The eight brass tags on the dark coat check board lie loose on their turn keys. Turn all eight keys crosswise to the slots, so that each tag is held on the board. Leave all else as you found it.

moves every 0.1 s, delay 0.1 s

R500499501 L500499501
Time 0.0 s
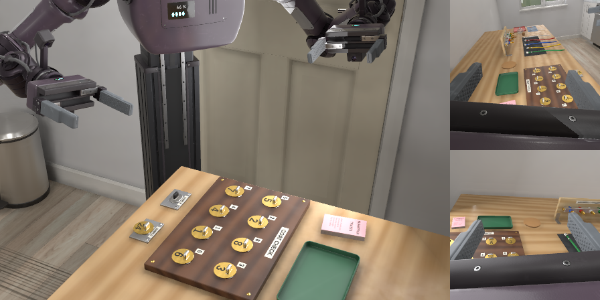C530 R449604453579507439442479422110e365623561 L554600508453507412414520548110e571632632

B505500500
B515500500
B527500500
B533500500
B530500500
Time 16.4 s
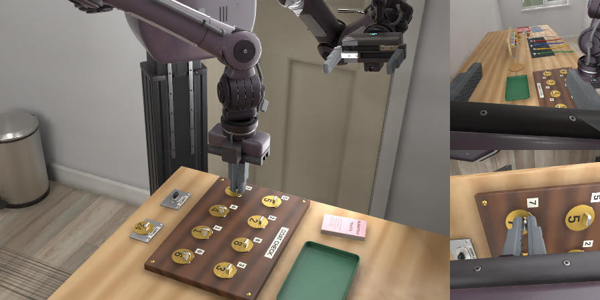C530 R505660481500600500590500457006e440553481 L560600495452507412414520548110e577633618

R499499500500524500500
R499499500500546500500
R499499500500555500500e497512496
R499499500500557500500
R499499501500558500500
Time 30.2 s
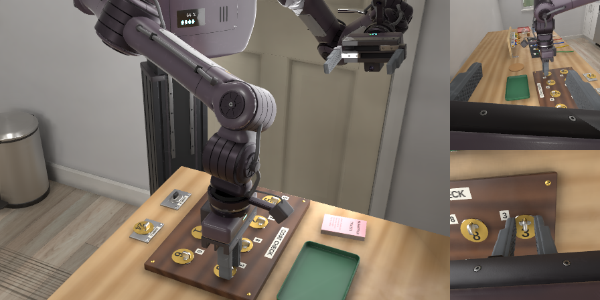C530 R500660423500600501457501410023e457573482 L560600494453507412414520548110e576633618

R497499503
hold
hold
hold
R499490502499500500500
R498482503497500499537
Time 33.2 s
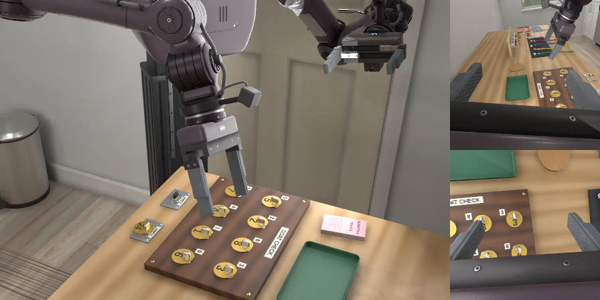C530 R499628426524587458454472416110e413559480 L560600494453507412414520548110e576632618

done
